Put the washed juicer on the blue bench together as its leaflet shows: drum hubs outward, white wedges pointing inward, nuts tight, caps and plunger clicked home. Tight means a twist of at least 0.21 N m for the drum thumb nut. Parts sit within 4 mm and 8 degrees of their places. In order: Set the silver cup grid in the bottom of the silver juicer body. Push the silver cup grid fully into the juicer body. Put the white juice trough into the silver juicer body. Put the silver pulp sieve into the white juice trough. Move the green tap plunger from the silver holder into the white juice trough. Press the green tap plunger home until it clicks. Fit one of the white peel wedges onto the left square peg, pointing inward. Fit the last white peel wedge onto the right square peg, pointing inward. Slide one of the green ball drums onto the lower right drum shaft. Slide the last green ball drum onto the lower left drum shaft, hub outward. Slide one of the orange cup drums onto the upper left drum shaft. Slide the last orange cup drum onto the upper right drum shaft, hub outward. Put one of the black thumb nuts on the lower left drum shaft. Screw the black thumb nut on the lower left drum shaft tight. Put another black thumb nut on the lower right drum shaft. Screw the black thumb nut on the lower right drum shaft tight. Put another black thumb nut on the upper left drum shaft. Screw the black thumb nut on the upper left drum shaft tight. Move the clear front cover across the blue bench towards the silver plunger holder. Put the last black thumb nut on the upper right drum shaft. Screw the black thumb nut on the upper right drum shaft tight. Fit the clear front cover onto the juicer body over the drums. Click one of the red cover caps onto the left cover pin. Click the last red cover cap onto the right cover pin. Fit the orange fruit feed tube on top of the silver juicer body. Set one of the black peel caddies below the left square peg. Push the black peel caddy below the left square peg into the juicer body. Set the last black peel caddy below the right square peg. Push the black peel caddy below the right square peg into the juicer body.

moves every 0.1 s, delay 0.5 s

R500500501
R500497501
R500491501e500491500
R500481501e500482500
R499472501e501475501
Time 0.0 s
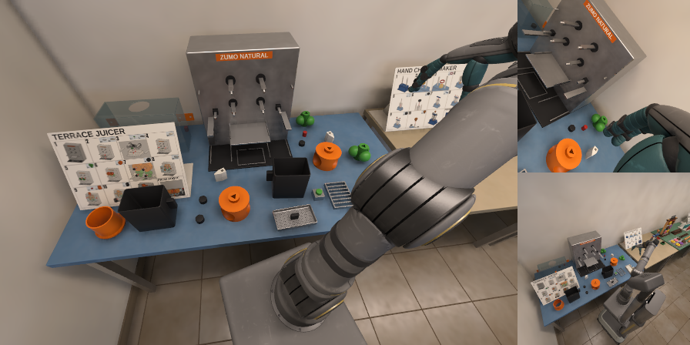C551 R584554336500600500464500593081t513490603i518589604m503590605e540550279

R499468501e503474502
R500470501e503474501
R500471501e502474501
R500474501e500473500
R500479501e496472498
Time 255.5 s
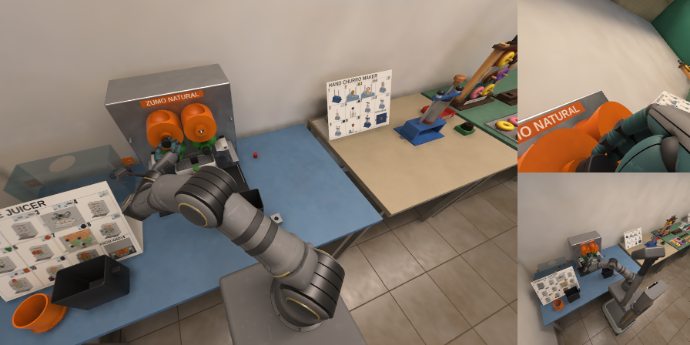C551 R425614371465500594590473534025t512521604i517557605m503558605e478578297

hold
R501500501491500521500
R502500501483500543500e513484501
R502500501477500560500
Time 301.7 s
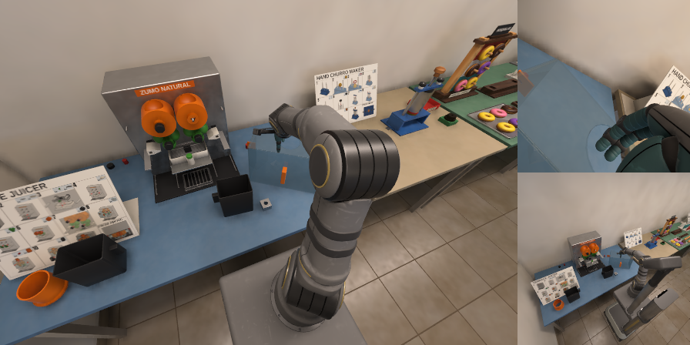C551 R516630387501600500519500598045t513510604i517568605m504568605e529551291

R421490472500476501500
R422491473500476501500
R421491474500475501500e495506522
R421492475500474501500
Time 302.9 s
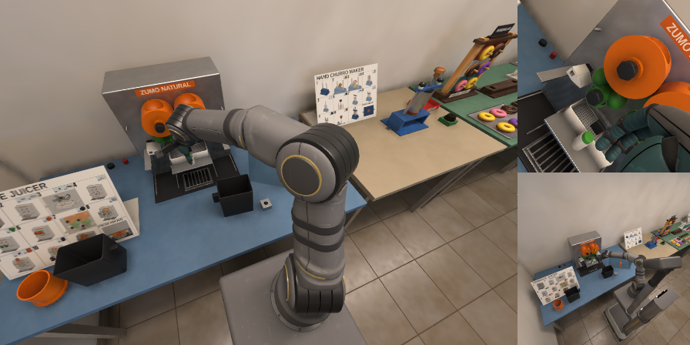C551 R439618360501600500442500581046t513510604i518569605m503568605e519553296

hold
hold
hold
hold
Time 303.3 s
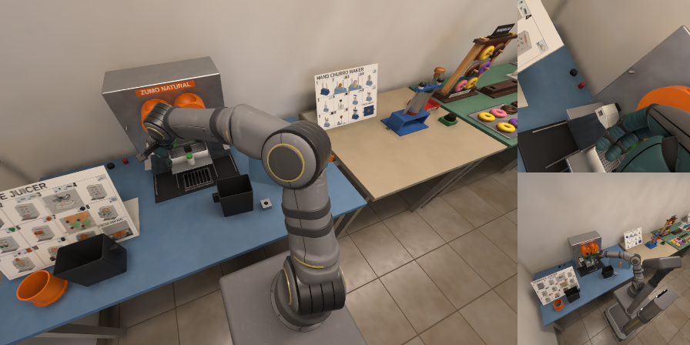C551 R426618357500600500428500569046t513510604i518569605m503568605e515558304

hold
B501502500
B505509500
R500500501 B511519501
B518529501
B523537501
B527544501
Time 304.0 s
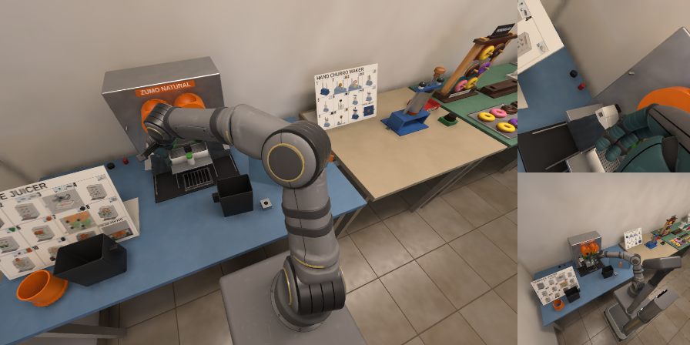C551 R426618357500600500428500569046t513510604i518569605m503568605e515558304

B530550502
B532554502
B533556502
B534557502
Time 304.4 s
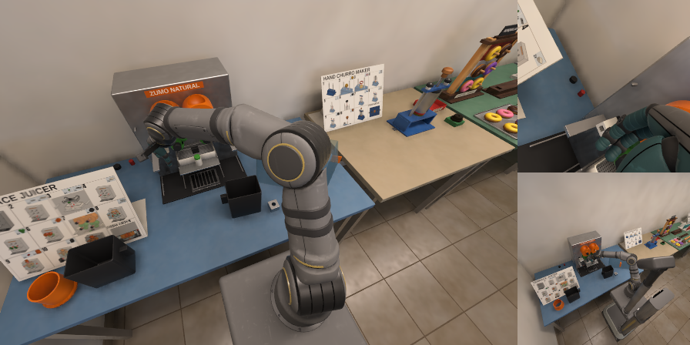C551 R426618357500600500427499569046t513510604i518569605m503568605e517558303

B533555502
B531552501
B528547501
B524540501
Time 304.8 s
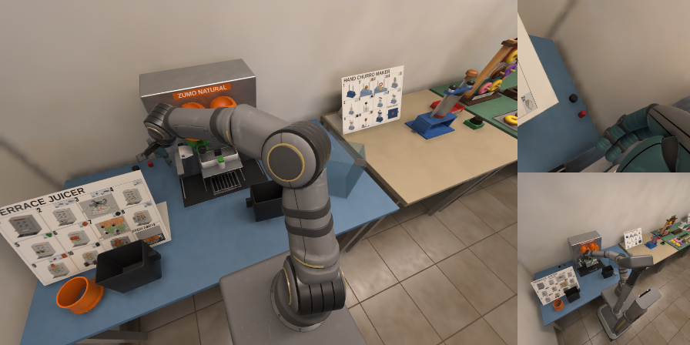C551 R426618357500600500428500569046t513510604i518569605m503568605e518558303

B519531501
B513522501
B507513501
hold
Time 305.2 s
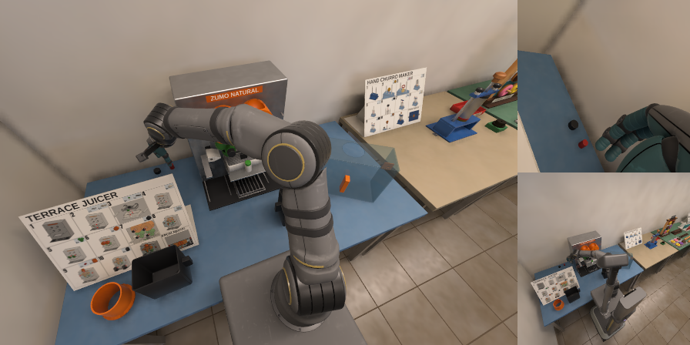C551 R426618357500600500428500569046t513510604i518569605m503568605e518558303

hold
hold
hold
hold
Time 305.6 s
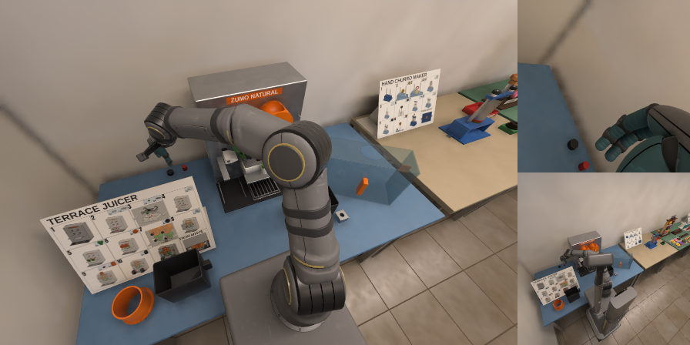C551 R426618357500600500428500569046t513510604i518569605m503568605e516558303

hold
hold
R500501501
R499505501498499500500e496501501
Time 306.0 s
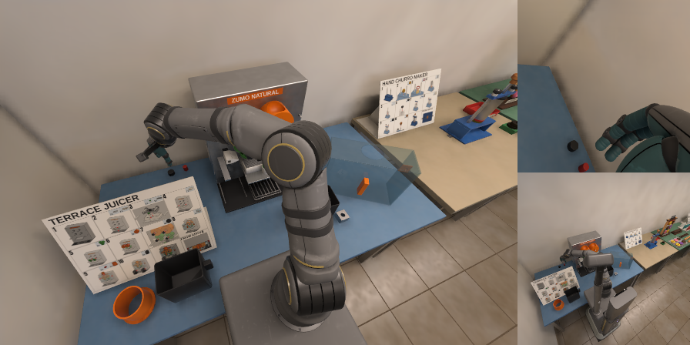C551 R426618357500600500428500569046t513510604i518569605m503568605e515558304

R497511503496498500500e491503502
R495517504495497500500e486505502
R492522506495497500500e481507502
R490524509495496500500e476509501
R488523511497496501500e472509500
R486519514499496502500e471509497
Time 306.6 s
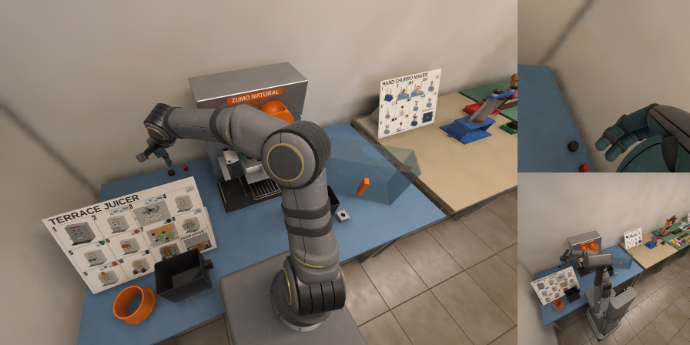C551 R426619357500600500427500569046t513510604i518569605m503568605e514558304

R484514515503496502500e471509494
R484507516506496503500e472509491
R484501515507496503500e475508489
R486496513508497503500e480506489
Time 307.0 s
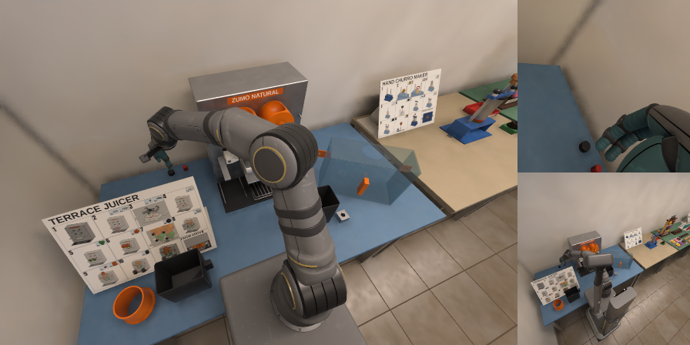C551 R423625359501600494425505566046t513510604i518569605m503568605e509560305

R489494510507497502500e485504491
R493494506505498502500e491502494
hold
hold
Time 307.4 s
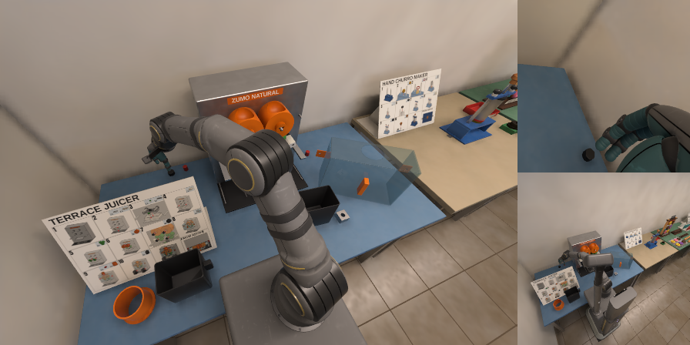C551 R418631363499600495422503562046t513510604i518569605m503568605e499563303

hold
hold
R501516498
R500530496500499500500
